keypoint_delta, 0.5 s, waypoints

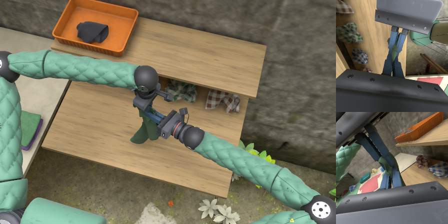R -67 1325 691, -83 5 55, 54 30 79, 6. L -68 1296 695, 0 100 1, -55 1 -83, 5. Base. Camera 1705, 0 89 46, 100 -1 0

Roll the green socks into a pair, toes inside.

R501501501505502507499498498 L500499499501501501496501494 B500500500
